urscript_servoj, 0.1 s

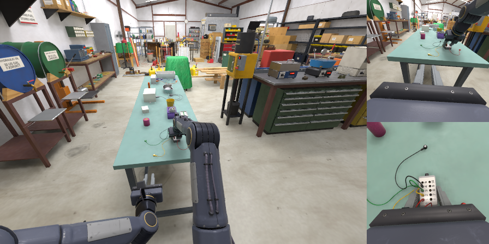R joints 27 41 -10 59 -8 35 -4, 620 -598 21, 50 -28 -82, -48 -88 0, 44. L joints -34 63 30 105 27 -61 128, 440 -275 64, 77 -60 -21, -62 -79 -1, 17. Torso joints 409. Camera 36 -67 597, 60 -62 -51, -72 -70 0
servoj([0.4711, 0.7129, -0.1772, 1.0300, -0.1439, 0.6030, -0.0701]) # right
rq_move(153) # right
servoj([-0.5854, 1.1007, 0.5317, 1.8242, 0.4788, -1.0715, 2.2392]) # left
rq_move(216) # left
set_torso([0.409])

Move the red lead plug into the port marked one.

servoj([0.6065, 0.7985, -0.0204, 0.8262, -0.0863, 0.7302, -0.3304]) # right
rq_move(175) # right
